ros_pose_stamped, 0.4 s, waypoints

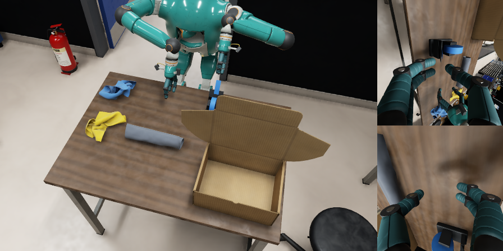R 598 4 75, 36 -1 -93, -93 5 -36, 64, tips 0 -41 145, 12 40 146, -12 40 147. L 471 227 154, 64 0 -77, 77 -2 64, 18, tips 0 18 144, 12 -17 145, -12 -17 145. Base. Camera 1575 344 1184, -58 -14 -80, -25 97 1
right_pose: {position: {x: 0.5982, y: 0.0041, z: 0.0751}, orientation: {x: -0.677, y: 0.713, z: -0.130, w: 0.132}}
right_gripper: {position: 0.0642}
right_thumb: {thumb_x: 0.0000, thumb_y: -0.0414, thumb_z: 0.1453}
right_index: {index_x: 0.0115, index_y: 0.0402, index_z: 0.1463}
right_middle: {middle_x: -0.0115, middle_y: 0.0397, middle_z: 0.1467}
left_pose: {position: {x: 0.4707, y: 0.2269, z: 0.1539}, orientation: {x: 0.670, y: 0.660, z: 0.242, w: 0.237}}
left_gripper: {position: 0.0181}
left_thumb: {thumb_x: 0.0000, thumb_y: 0.0184, thumb_z: 0.1436}
left_index: {index_x: 0.0115, index_y: -0.0169, index_z: 0.1452}
left_middle: {middle_x: -0.0115, middle_y: -0.0167, middle_z: 0.1453}
base: {forward: 0.0000, left: 0.0000, turn_left: 0.000}

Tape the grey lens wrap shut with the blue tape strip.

right_gripper: {position: 0.0645}
right_thumb: {thumb_x: 0.0000, thumb_y: -0.0415, thumb_z: 0.1453}
right_index: {index_x: 0.0115, index_y: 0.0406, index_z: 0.1461}
right_middle: {middle_x: -0.0115, middle_y: 0.0405, middle_z: 0.1467}
left_pose: {position: {x: 0.4703, y: 0.2267, z: 0.1542}, orientation: {x: 0.670, y: 0.660, z: 0.242, w: 0.237}}
left_gripper: {position: 0.0260}
left_thumb: {thumb_x: 0.0000, thumb_y: 0.0224, thumb_z: 0.1456}
left_index: {index_x: 0.0115, index_y: -0.0209, index_z: 0.1462}
left_middle: {middle_x: -0.0115, middle_y: -0.0207, middle_z: 0.1463}
base: {forward: 0.0001, left: 0.0000, turn_left: 0.000}
